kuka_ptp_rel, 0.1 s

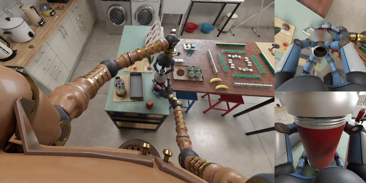R joints 20 5 -30 69 102 -33 28, 752 -3 89, 74 66 -15, 39 -60 -70, 145, tips 0 -85 179, 78 4 179, 5 80 179, -81 -4 179. L joints 14 57 -68 75 52 -100 138, 750 -6 261, 0 0 -100, -7 -100 0, 49, tips 0 33 178, 33 0 178, 0 -36 179, -35 0 178. Torso joints 552. Base. Head 16 59. Camera 102 19 980, 48 14 -86, 28 -96 0

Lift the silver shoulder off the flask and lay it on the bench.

R: GRIP(130.4)
R: SET_thumb({thumb_x 0.0, thumb_y 0.0, thumb_z -1.0})
L: PTP_REL {A1 -0.01, A2 0.42, A3 0.58, A4 0.64, A5 0.28, A6 -1.01, A7 0.26}
L: GRIP(34.3)
